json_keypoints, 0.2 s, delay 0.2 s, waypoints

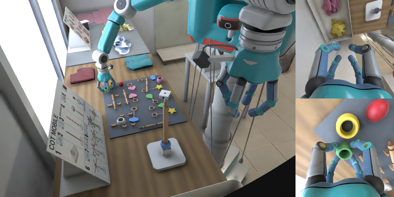R 372 -575 28, 0 0 -100, 40 92 0, 37, tips 0 -26 123, 26 0 122, 0 24 122, -24 0 122. L 604 256 495, 0 0 -100, 0 -100 0, 30, tips 0 22 123, 22 0 123, 0 -22 123, -22 0 123. Base. Camera 946 348 771, -55 -56 -62, -68 73 -6
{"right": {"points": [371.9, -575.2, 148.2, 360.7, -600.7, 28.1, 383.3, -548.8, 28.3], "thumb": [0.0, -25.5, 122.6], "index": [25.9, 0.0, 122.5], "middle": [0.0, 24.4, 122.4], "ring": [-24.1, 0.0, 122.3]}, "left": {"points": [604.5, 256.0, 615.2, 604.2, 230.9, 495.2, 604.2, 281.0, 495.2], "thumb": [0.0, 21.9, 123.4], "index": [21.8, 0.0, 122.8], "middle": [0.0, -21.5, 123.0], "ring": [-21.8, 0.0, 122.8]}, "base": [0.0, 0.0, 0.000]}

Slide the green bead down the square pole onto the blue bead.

{"right": {"points": [372.8, -560.3, 188.2, 364.0, -579.9, 68.3, 381.1, -541.4, 68.2], "thumb": [0.0, -17.3, 119.5], "index": [13.7, 0.0, 118.1], "middle": [0.0, 13.7, 118.4], "ring": [-13.0, 0.0, 117.8]}, "left": {"points": [604.1, 256.5, 614.7, 603.9, 231.0, 494.7, 603.9, 281.9, 494.7], "thumb": [0.0, 22.7, 123.0], "index": [21.5, 0.0, 122.8], "middle": [0.0, -21.5, 122.8], "ring": [-21.5, 0.0, 122.8]}}
